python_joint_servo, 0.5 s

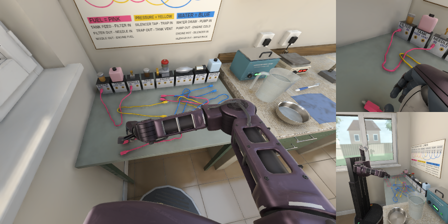R joints 77 -3 -106 107 -146 54 -80, 319 251 39, -25 32 -91, 79 61 0, 5, tips 14 27 91, 15 52 92, 5 37 62, -9 34 55, -18 33 50. Torso joints 639. Base. Head 14 52. Camera 124 18 534, 60 15 -79, 25 -97 0
arm.servo_j([1.344, -0.051, -1.855, 1.862, -2.541, 0.935, -1.398])
arm.gripper.move(0.005)
arm.move_thumb(0.014, 0.027, 0.091)
arm.move_index(0.015, 0.052, 0.092)
arm.move_middle(0.005, 0.037, 0.062)
arm.move_ring(-0.009, 0.034, 0.055)
arm.move_little(-0.018, 0.033, 0.050)
torso.move(0.639)
base.move(0.000, 0.000, 0.000)
head.move(0.252, 0.907)

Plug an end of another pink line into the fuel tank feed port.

arm.servo_j([1.194, -0.084, -1.824, 1.823, -2.655, 1.034, -1.407])
arm.gripper.move(0.004)
arm.move_index(0.014, 0.052, 0.092)
arm.move_middle(0.005, 0.036, 0.062)
arm.move_little(-0.017, 0.033, 0.050)
